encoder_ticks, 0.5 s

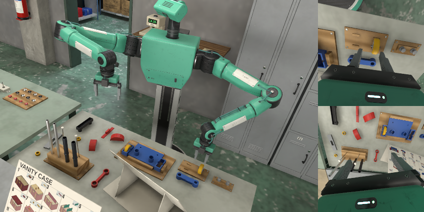R joints 115 51 -106 120 -75 85 -120, 484 -221 423, 0 0 -100, -10 99 0, 110. L joints 79 64 -116 118 66 -61 49, 434 327 111, 1 -1 -100, 22 98 0, 48. Torso joints 711. Base. Camera 1537 269 1141, -82 -16 -55, -26 96 10
3356,2634,837,3414,1195,3017,683,110,2948,2771,725,3387,2802,1357,2604,48,711,0,0,2048

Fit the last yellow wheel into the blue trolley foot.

3356,2633,836,3414,1195,3017,683,110,2954,2794,718,3380,2808,1364,2573,48,711,0,0,2048
